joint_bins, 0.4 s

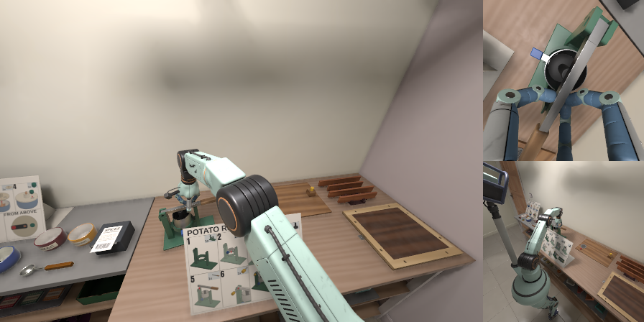R joints -27 53 49 7 68 16, 606 348 173, 3 19 -98, 99 14 6, 9, tips 0 -20 133, 8 6 131, -5 6 133. Torso joints 316. Base. Camera 57 195 731, 84 -14 -53, -17 -99 0

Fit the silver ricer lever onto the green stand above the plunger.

126 131 124 128 129 130 0 128 128 128 128 128 128 128 128 128 128 128 128 128
